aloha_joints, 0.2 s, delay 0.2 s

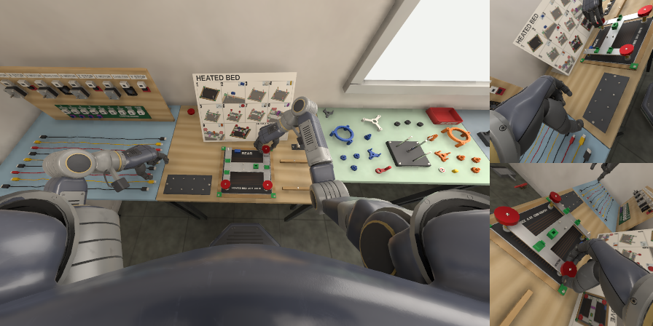R joints 12 33 -22 68 49 -98 -85, 484 -96 63, 0 -1 -100, -15 99 -1, 29, tips 15 25 124, 24 68 125, 6 69 125, -10 40 63, -21 40 57. L joints -66 -46 87 118 70 -77 -36, 345 312 152, 1 0 -100, -81 58 0, 39, tips 15 -9 124, 15 -83 126, 6 -44 74, -10 -40 66, -21 -39 59. Torso joints 664. Base. Head 0 63. Camera 96 0 685, 45 0 -89, 0 -100 0
[-1.157, -0.799, 1.526, 2.064, 1.223, -1.341, -0.625, 0.41, 0.015, -0.009, 0.124, 0.015, -0.083, 0.126, 0.006, -0.044, 0.074, -0.010, -0.040, 0.066, -0.021, -0.039, 0.059, 0.218, 0.584, -0.383, 1.186, 0.857, -1.707, -1.481, 0.30, 0.015, 0.025, 0.124, 0.024, 0.068, 0.125, 0.006, 0.069, 0.125, -0.010, 0.040, 0.063, -0.021, 0.040, 0.057, 0.664, 0.000, 0.000, 0.000, -0.001, 1.098]

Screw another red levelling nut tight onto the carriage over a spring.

[-1.158, -0.799, 1.526, 2.062, 1.224, -1.341, -0.626, 0.41, 0.015, -0.009, 0.124, 0.015, -0.083, 0.126, 0.006, -0.044, 0.074, -0.010, -0.040, 0.066, -0.021, -0.039, 0.059, 0.226, 0.449, -0.337, 1.369, 0.752, -1.566, -1.187, 0.15, 0.020, 0.068, 0.104, 0.021, 0.045, 0.117, 0.006, 0.047, 0.115, -0.010, 0.040, 0.059, -0.020, 0.040, 0.054, 0.664, 0.000, 0.000, 0.000, 0.000, 1.096]
